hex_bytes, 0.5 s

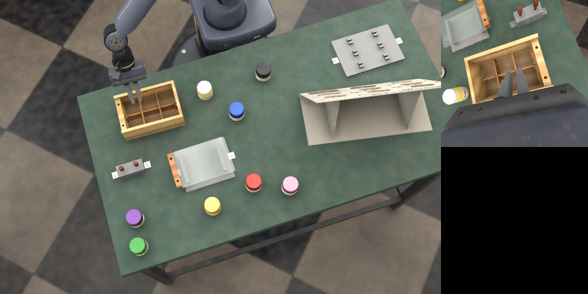R -350 1539 707, 14 84 -53, -97 0 -26, 12. Base. Camera 1652, -4 94 33, 100 5 0

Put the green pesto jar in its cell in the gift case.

7FF808804800800800E4987A3A580B
